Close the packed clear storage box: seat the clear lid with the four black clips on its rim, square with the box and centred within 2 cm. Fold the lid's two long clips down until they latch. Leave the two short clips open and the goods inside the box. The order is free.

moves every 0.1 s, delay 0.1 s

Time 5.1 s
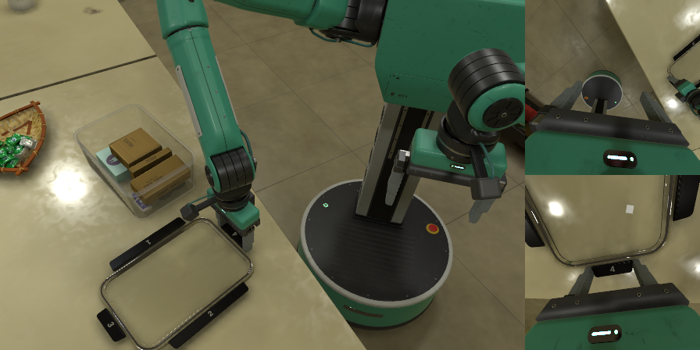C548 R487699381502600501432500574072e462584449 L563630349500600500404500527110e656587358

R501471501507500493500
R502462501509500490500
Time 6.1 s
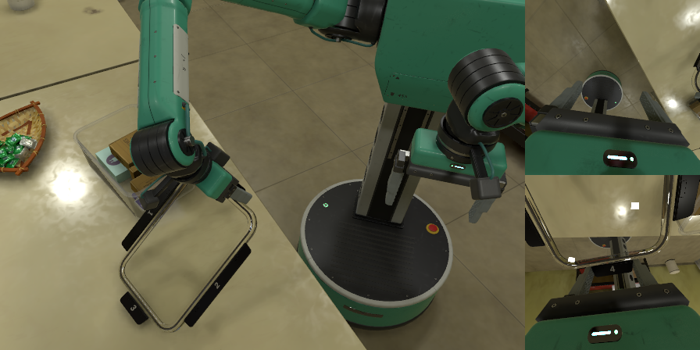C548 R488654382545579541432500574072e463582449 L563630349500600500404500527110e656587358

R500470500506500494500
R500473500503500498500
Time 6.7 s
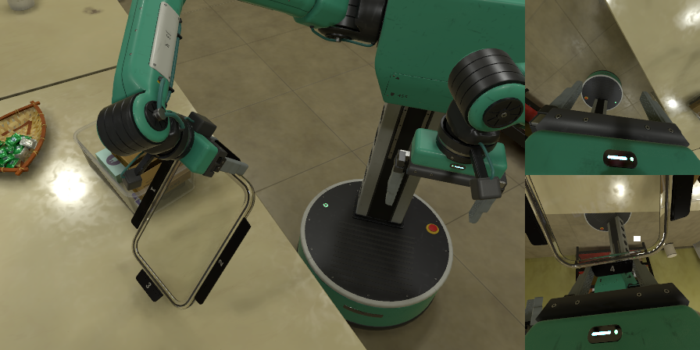C548 R486633381552573544435500576072e465577450 L563630349500600500404500527110e656587358

R492457507500507500500
R490458509500511500500
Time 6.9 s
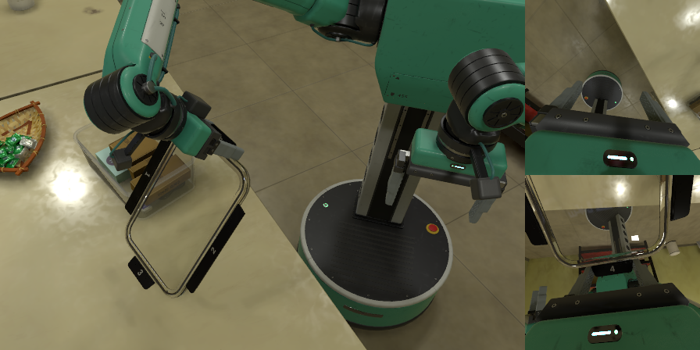C548 R484624382554573542439500579072e466574453 L563630349500600500404500527110e656587358

R486461512499514501500
R484465515499516501500
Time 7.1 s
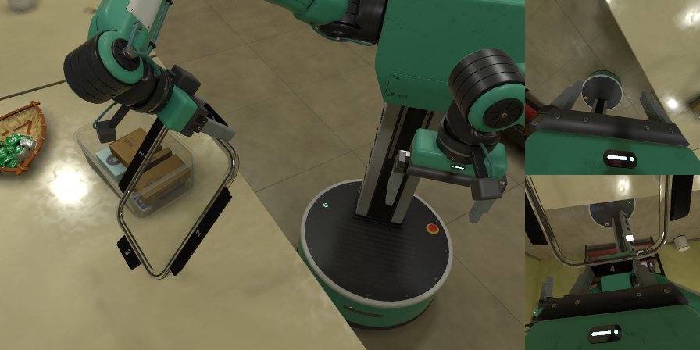C548 R481615385558573536448500585072e465572458 L563630349500600500404500527110e656587358

R483470517500518500500
R482476516500519500500
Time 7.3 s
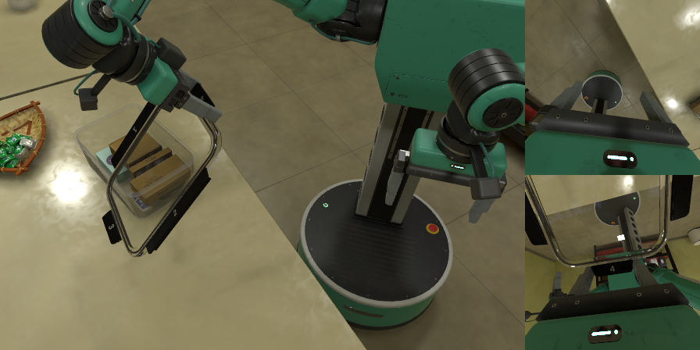C548 R476608388562573527460500592072e463572465 L563630349500600500404500527110e656587358

R481483516500519500500
R481486516500519500500
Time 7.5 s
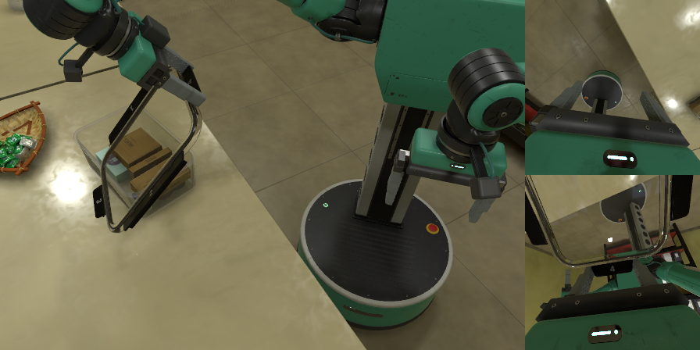C548 R472605392566573518475500597072e461572472 L563630349500600500404500527110e656587358

R481490517499519501500
R480492517499519501500
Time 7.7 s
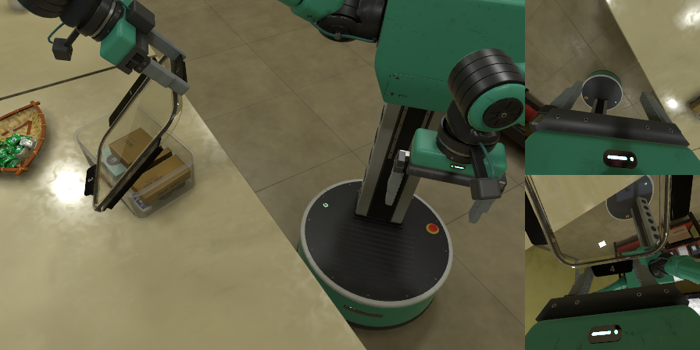C548 R467602395568573507490500599072e460574480 L563630349500600500404500527110e656587358

R480495517500519500500 L502499501
R480497517500519501500
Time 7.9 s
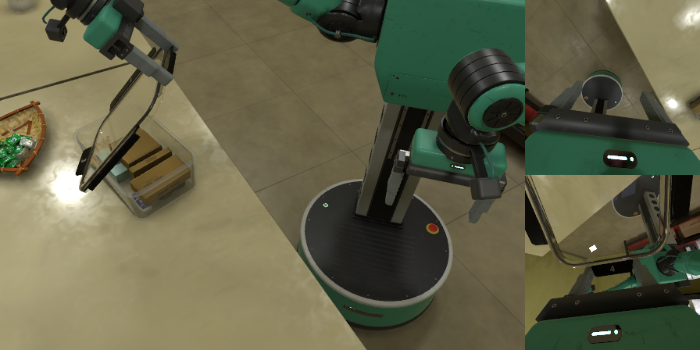C548 R462601399568573497505500600072e458578487 L563630349500600500404500527110e657587358

R480499517500519501500
R480500517500519501500
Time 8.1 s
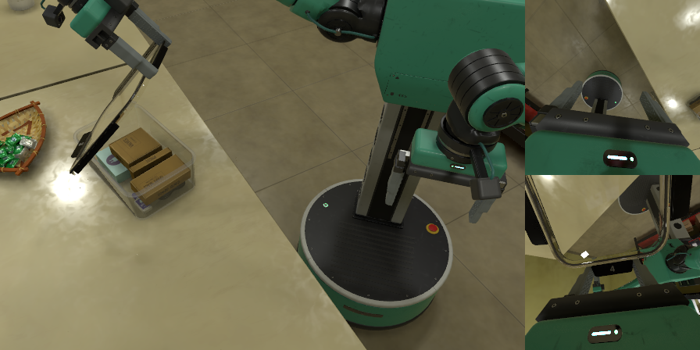C548 R457601402567573487520500598072e456582494 L563630349500600500404500527110e657587358

R479502517500519501500
R479503517499519501500
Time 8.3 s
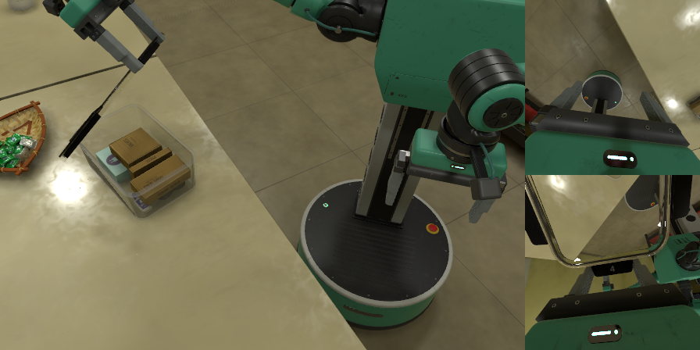C548 R452602406564573477535500594072e455587501 L563630349500600500404500527110e657588358

R479504517499519501500
R479505517500518501500
